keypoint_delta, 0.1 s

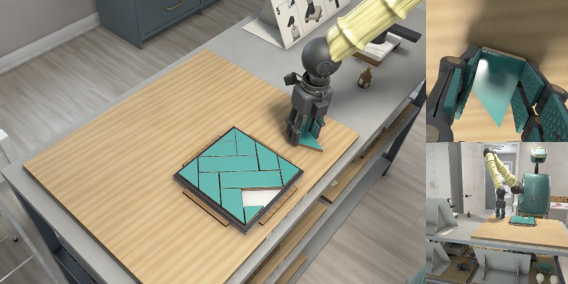R 245 771 735, 0 100 0, 92 0 38, 46. Base. Camera 1675, 1 74 67, 100 -2 0

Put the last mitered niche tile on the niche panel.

R499486499510500503491499496 B500500500
